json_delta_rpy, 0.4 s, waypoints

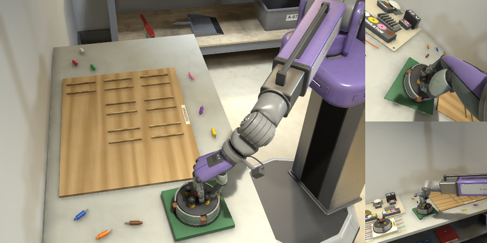R 622 293 946, 0 -1 -100, 95 -30 0, 3, tips 15 37 121, 25 66 123, 5 44 116, -8 29 64, -17 31 56. Base. Camera 997 916 1847, -32 -67 -67, -90 43 0

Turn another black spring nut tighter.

{"arm": {"position": {"x": 0.2, "y": 0.3, "z": 0.3}, "rotation": {"roll": 0.1, "pitch": 0.0, "yaw": 0.0}, "grip": 0.35, "thumb": {"thumb_x": 0.2, "thumb_y": -10.4, "thumb_z": 0.3}, "index": {"index_x": -1.0, "index_y": 8.5, "index_z": -0.9}, "middle": {"middle_x": 1.1, "middle_y": 30.3, "middle_z": 6.7}, "ring": {"ring_x": -1.0, "ring_y": 0.0, "ring_z": 7.6}, "little": {"little_x": -0.1, "little_y": 0.5, "little_z": 10.7}}, "base": {"forward": -0.2, "left": 0.1, "turn_left": 0.0}}
